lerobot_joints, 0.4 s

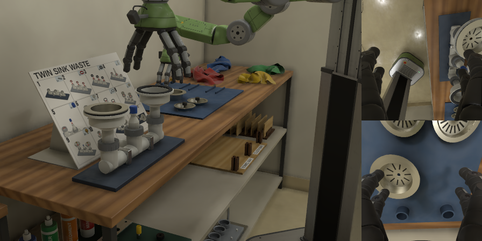R joints 42 11 22 67 136 126 48, 428 -502 95, 0 1 -100, 70 72 0, 118, tips 18 -67 147, 18 67 147, -18 67 147, -18 -67 147. L joints 7 50 25 34 126 140 -112, 679 268 309, 0 0 -100, 62 -78 0, 126, tips 18 74 147, 18 -74 147, -18 -74 147, -18 74 147. Torso joints 827. Base. Camera 909 1202 492, -28 -91 -31, -96 29 0
{"right_j1.pos": 41.5, "right_j2.pos": 11.1, "right_j3.pos": 22.3, "right_j4.pos": 67.2, "right_j5.pos": 135.9, "right_j6.pos": 126.0, "right_j7.pos": 48.3, "right_grip.pos": 94, "right_thumb_x.pos": 18.3, "right_thumb_y.pos": -67.2, "right_thumb_z.pos": 146.9, "right_index_x.pos": 18.4, "right_index_y.pos": 66.8, "right_index_z.pos": 147.0, "right_middle_x.pos": -18.4, "right_middle_y.pos": 67.2, "right_middle_z.pos": 147.2, "right_ring_x.pos": -18.4, "right_ring_y.pos": -66.6, "right_ring_z.pos": 146.9, "left_j1.pos": 6.9, "left_j2.pos": 49.8, "left_j3.pos": 25.5, "left_j4.pos": 33.9, "left_j5.pos": 126.0, "left_j6.pos": 140.3, "left_j7.pos": -112.5, "left_grip.pos": 100, "left_thumb_x.pos": 18.4, "left_thumb_y.pos": 74.0, "left_thumb_z.pos": 146.6, "left_index_x.pos": 18.4, "left_index_y.pos": -74.1, "left_index_z.pos": 146.5, "left_middle_x.pos": -18.4, "left_middle_y.pos": -74.1, "left_middle_z.pos": 146.5, "left_ring_x.pos": -18.4, "left_ring_y.pos": 74.1, "left_ring_z.pos": 146.5, "t1.pos": 826.6, "forward.pos": 0.0, "left.pos": 0.0, "turn_left.pos": 0.0}

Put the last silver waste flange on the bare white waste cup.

{"right_j1.pos": 48.1, "right_j2.pos": 16.7, "right_j3.pos": 17.3, "right_j4.pos": 61.8, "right_j5.pos": 140.3, "right_j6.pos": 117.7, "right_j7.pos": 50.5, "right_grip.pos": 94, "right_thumb_x.pos": 18.4, "right_thumb_y.pos": -67.7, "right_thumb_z.pos": 147.0, "right_index_x.pos": 18.4, "right_index_y.pos": 66.9, "right_index_z.pos": 146.9, "right_middle_x.pos": -18.4, "right_middle_y.pos": 67.3, "right_middle_z.pos": 147.1, "right_ring_x.pos": -18.4, "right_ring_y.pos": -67.4, "right_ring_z.pos": 146.9, "left_j1.pos": 6.9, "left_j2.pos": 49.9, "left_j3.pos": 25.4, "left_j4.pos": 33.9, "left_j5.pos": 126.1, "left_j6.pos": 140.2, "left_j7.pos": -112.5, "left_grip.pos": 100, "left_thumb_x.pos": 18.4, "left_thumb_y.pos": 74.0, "left_thumb_z.pos": 146.6, "left_index_x.pos": 18.4, "left_index_y.pos": -74.1, "left_index_z.pos": 146.5, "left_middle_x.pos": -18.4, "left_middle_y.pos": -74.1, "left_middle_z.pos": 146.5, "left_ring_x.pos": -18.4, "left_ring_y.pos": 74.1, "left_ring_z.pos": 146.5, "t1.pos": 826.6, "forward.pos": -0.1, "left.pos": -0.1, "turn_left.pos": 0.0}
